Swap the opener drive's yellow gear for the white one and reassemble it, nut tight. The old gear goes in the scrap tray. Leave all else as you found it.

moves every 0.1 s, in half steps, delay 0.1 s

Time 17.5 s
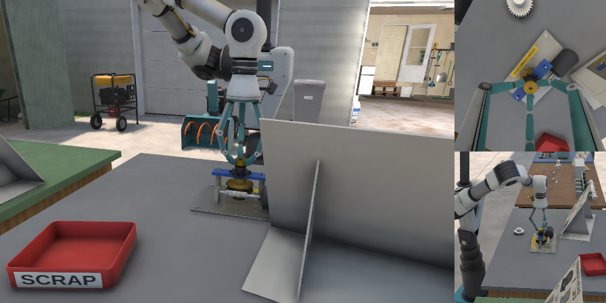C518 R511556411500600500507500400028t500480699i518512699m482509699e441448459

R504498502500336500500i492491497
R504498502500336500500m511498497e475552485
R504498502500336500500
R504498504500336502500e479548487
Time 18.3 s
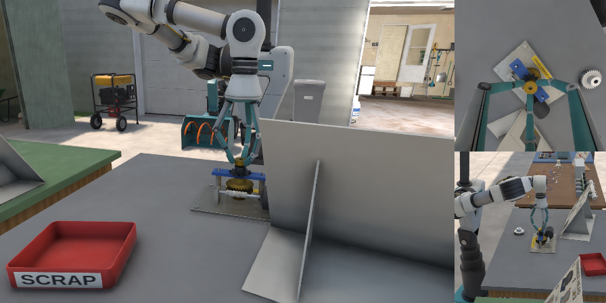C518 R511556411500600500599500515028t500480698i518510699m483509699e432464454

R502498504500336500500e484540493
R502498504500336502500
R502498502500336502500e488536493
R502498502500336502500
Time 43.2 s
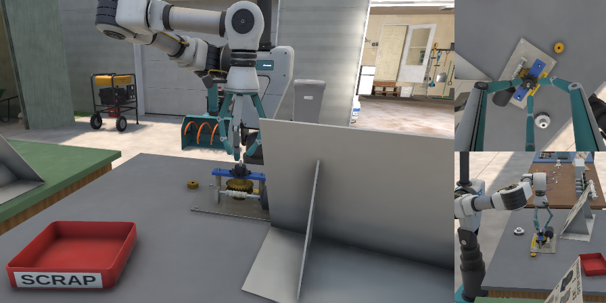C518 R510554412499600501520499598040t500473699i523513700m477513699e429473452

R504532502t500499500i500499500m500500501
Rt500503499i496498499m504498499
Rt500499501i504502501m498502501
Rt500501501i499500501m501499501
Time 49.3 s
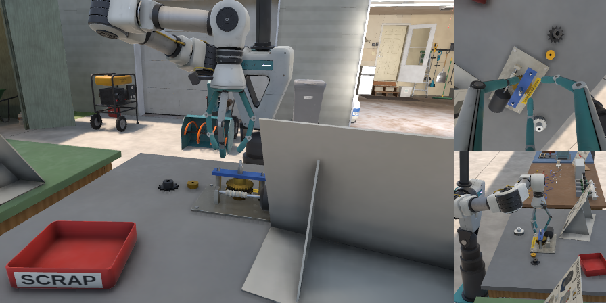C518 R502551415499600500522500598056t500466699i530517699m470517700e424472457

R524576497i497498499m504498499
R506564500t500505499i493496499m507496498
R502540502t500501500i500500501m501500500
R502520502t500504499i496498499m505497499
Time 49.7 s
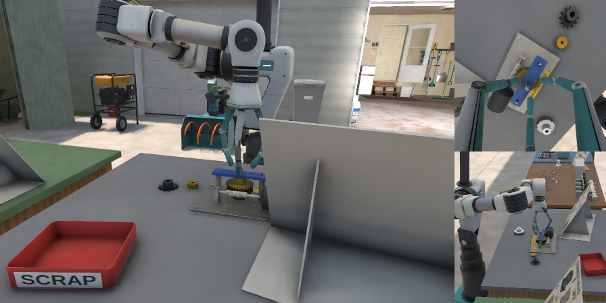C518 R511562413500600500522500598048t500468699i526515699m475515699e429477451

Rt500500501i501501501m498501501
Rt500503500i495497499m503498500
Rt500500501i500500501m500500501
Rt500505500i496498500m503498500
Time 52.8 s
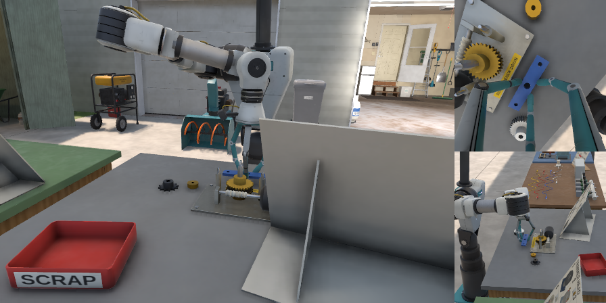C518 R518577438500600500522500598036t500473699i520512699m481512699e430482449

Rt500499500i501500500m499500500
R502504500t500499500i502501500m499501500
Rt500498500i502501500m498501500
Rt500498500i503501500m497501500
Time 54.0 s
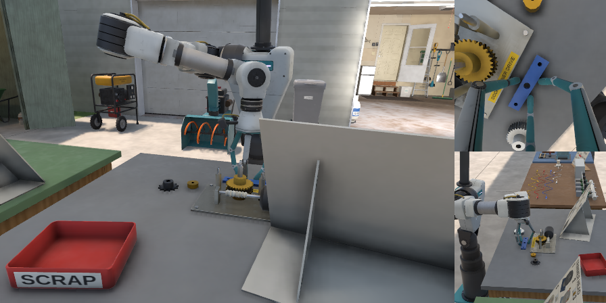C518 R518581438500600500522500598045t500467699i523514699m477513699e430485448

R502460500t500505499i495497499m504497499
R500428494t500509498i490494497m509494497
R499404484t500509498
R494390468t500498501i505502501m495503501e490432527
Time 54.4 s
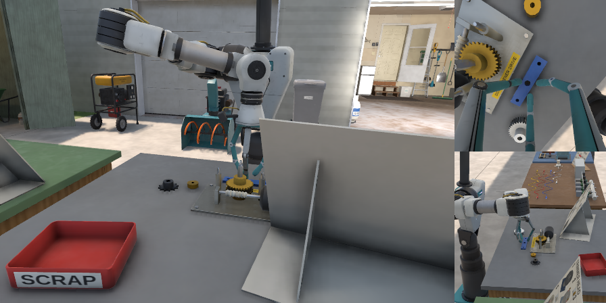C518 R518574438500600500522500598030t500474698i517510697m483509697e430482449

R489384451t500496502i509505503m491506503
R484388433
R481400415i503502501m497502501
R476422398
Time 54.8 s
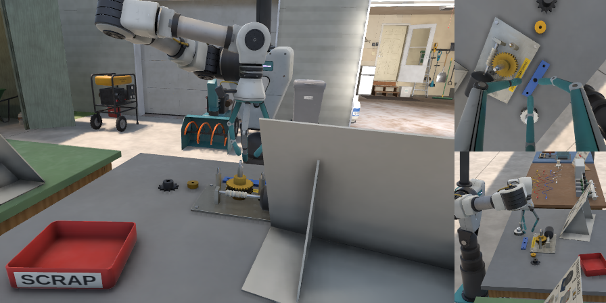C518 R516557430500600500522500598043t500471700i524514699m476514700e429472453

R474452392
R477508411e505522488
R486558439e501540484
R492586467e499548484
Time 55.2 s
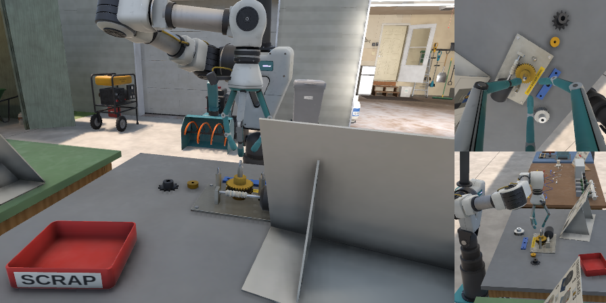C518 R512551416500600500522499598044t500471700i524514700m476514700e429471453

R499590486t500503500i498499500m502499500e497548486
R502574496t500504499i495497499m505497499
R502556502t500502500i498499500m502499500
R502532502t500503499i496498499m504498499
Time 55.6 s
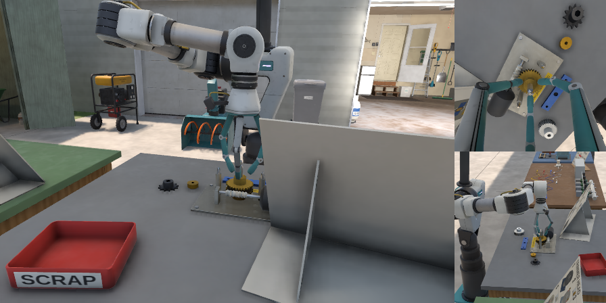C518 R511564411500600501522499598039t500474699i522513699m478513699e430478450

R502516502t500500501i501501500m499500500
hold
Rt500501501i499499501m501499501
Rt500506500i497498501m503498501
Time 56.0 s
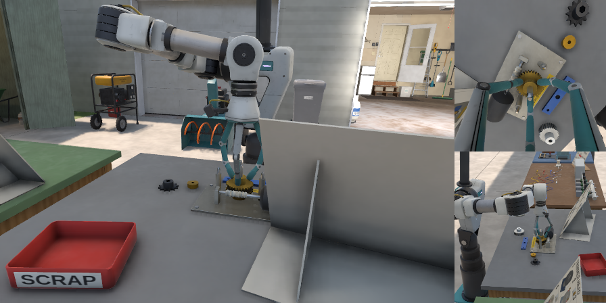C518 R511568411500600500522500598037t500475700i521513699m479512699e429480450

Rt500506499i496498500m504498500
Rt500503499
Rt500505498i493496498m507496498
Rt500509497i490494496m511494496
hold
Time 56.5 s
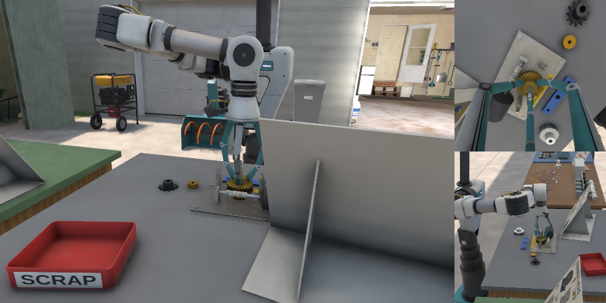C518 R511568411500600500522500598029t500479699i518511700m482511700e429480450

hold
R502480500m509494497
R502460500i491494497
R502438500
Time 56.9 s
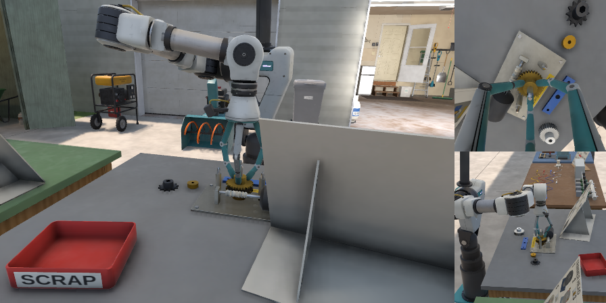C518 R511568411500600500522500598028t500480699i517510699m483510699e429480450

R502426502
R502418502
R502414500e501458514
R498414498e499458516
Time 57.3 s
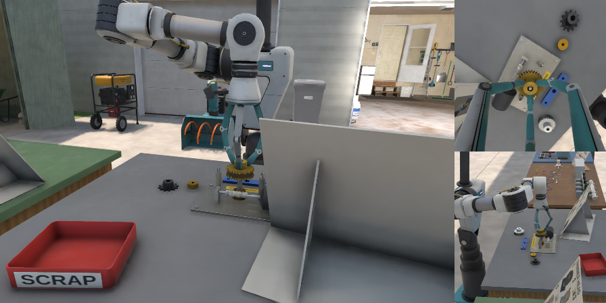C518 R511556411500600500522500598028t500480699i518510699m483510699e429475451

R489420489e497460516
R462436468500502500500e483476519
R433456444500504500500e477496523
R408478425500506500500e469512520
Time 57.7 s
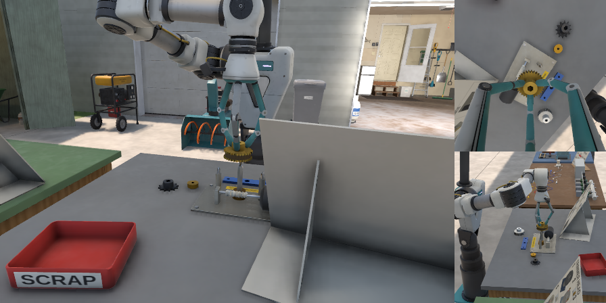C518 R508545408500600500522500597028t500480699i518510699m483510699e429469454

R397492416e471520516
R391504410500506502500
R389508409500506502500
R391514412500506502500
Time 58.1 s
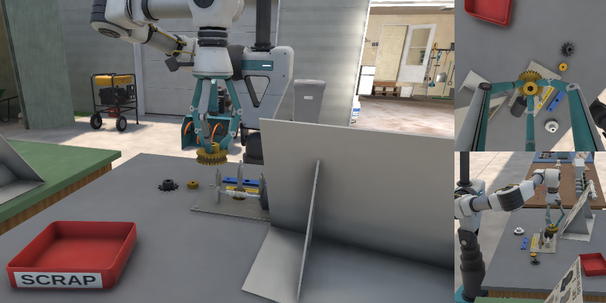C518 R492543395500600500525500597027t500480699i518510699m483510699e424471457

R389518409500506502500e488530499
R391520410e494528496
R391522410498506502500e503528488
R393524410498506502500e509532482
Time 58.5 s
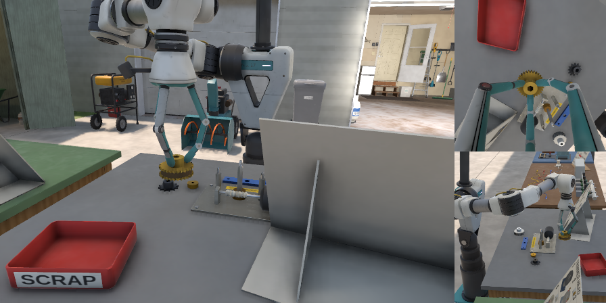C518 R474547381500600501528499596027t500480699i518510699m483510699e422475457

R393526412498506502500e515536477
R393530412498506502500e524536471
R393536414498506502500e532536466
R399540418498506502500e542538458
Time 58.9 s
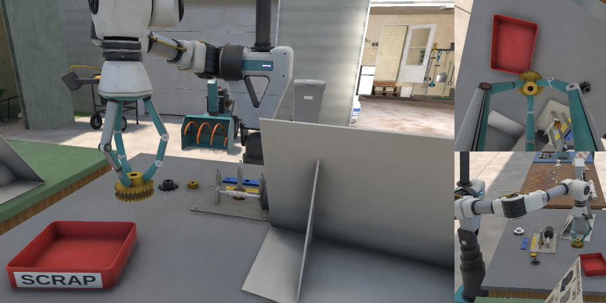C518 R457551366500600501531499595027t500480699i518510699m483510699e425480453

R408546425e549542457
R429546442498504502500
R454542463
R477528481
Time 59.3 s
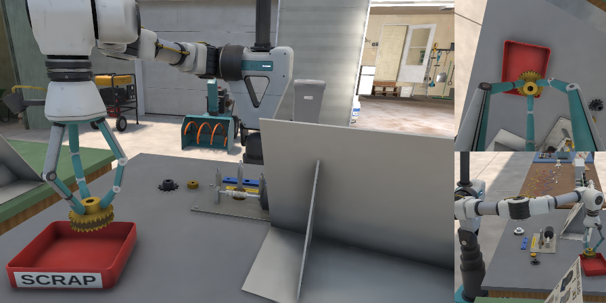C518 R444558356501600501533499594027t500480699i518510699m483510699e431486447

R490514493
hold
hold
Rt500507498m509493496
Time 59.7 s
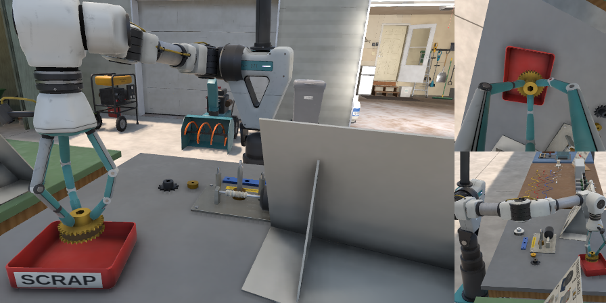C518 R441562353500600500534500594027t500480699i518510699m483510699e433489446

hold
hold
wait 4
R504512504
R504530504
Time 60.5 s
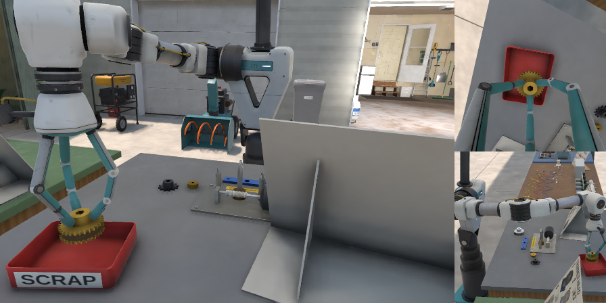C518 R441562353500600500534500594027t500480699i518510699m483509699e433489446

R504550502
R502558502
R502552502
R502540502t500505499i493496498m507496498
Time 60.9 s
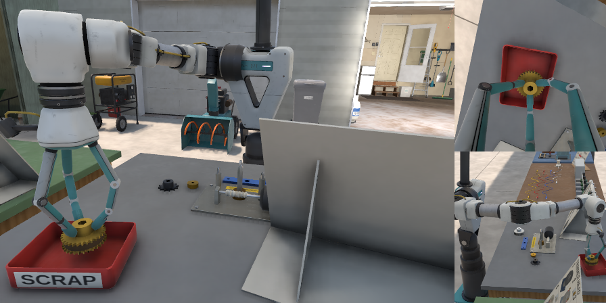C518 R441567353500600500534500594027t500480699i518510699m482509699e432492446

R502524502t500502499i498499499m502499499
Rt500499500i501500500m499500500
Rt500499500i501501500m499500500
Rt500498500i502501500m499501500
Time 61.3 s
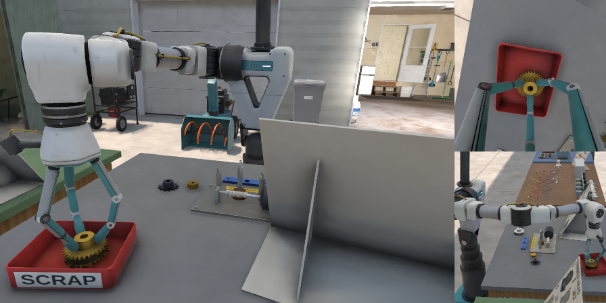C518 R441574353500600500534500594030t500479699i518511699m481510699e432495446

Rt500498500i502501500m498501500
hold
Rt500499500
Rt500499500i501500500m499501500
Rt500499500
Rt500499500
Ri501501500
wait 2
R504478504t500497500i503501500m497502500e506488496
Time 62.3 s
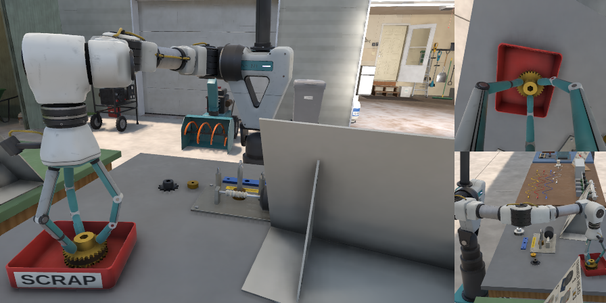C518 R441574353500600500534500594037t500475699i522513699m479512699e432495446

R510456507e504476500
R531434524500502500500i502501500e487462513
R557426545e473456522
R582432565500504500500e460458534
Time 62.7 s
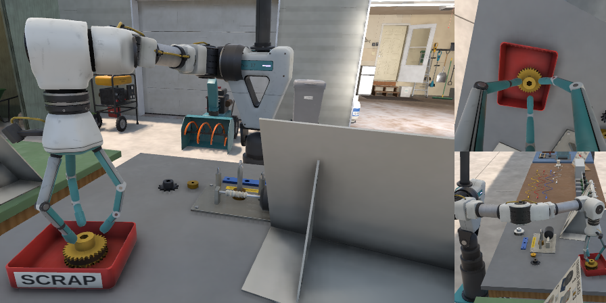C518 R443568355500600500535500594043t500472699i525514699m476514699e431492446

R600440578e460458538
R609450586500504500500e464466534
R613458591e474466527
R615464593502504498500e481470523
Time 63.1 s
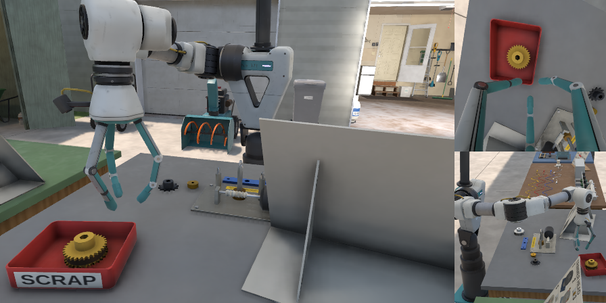C518 R457559366499600499536501593043t500472699i525514699m476514699e425485452

R617468593e489470517
R619472593502504498500
R619474593
R619478593502504500500
